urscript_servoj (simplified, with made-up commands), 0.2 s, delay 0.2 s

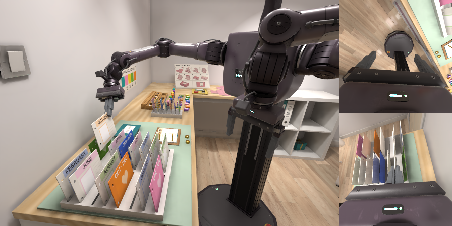R joints 101 68 -113 81 -38 34 -103, 614 -332 195, 41 59 -69, 69 -70 -19, 1. L joints 122 45 -115 117 -76 29 159, 397 161 222, -15 -10 -98, -1 -99 10, 110. Torso joints 717. Base. Camera 839 348 465, -59 -72 -36, -78 63 3
right: servoj([1.7671, 1.1873, -1.9717, 1.4158, -0.6713, 0.5904, -1.7948])
right: rq_move(252)
left: servoj([2.1233, 0.7850, -2.0111, 2.0428, -1.3215, 0.4980, 2.7749])
left: rq_move(0)
set_torso([0.717])
set_base([0.000, 0.000, 0.0000])

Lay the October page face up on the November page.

right: servoj([1.8660, 1.3050, -1.9421, 1.4996, -0.8750, 0.6775, -1.7574])
right: rq_move(254)
left: servoj([2.1239, 0.7857, -2.0102, 2.0449, -1.3214, 0.4976, 2.7765])
set_base([0.000, 0.000, -0.0001])
